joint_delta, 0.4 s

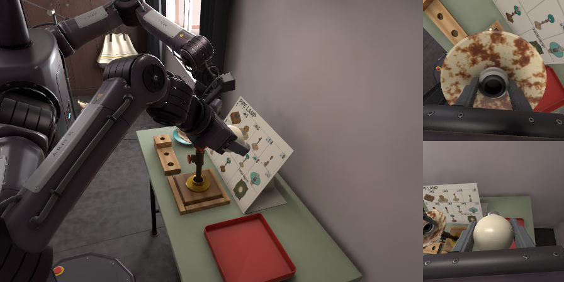R joints 153 91 -117 131 -73 0 -53, 484 -302 475, 74 20 -65, 18 -98 -10, 56. L joints 115 9 -117 81 -71 28 28, 529 28 290, 0 0 -100, 74 -68 0, 50. Torso joints 778. Base. Camera 225 -786 846, 32 76 -57, 94 -34 7

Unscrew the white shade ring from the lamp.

R501499501499499501501494 L501499502499496500999494 T499 B500500500
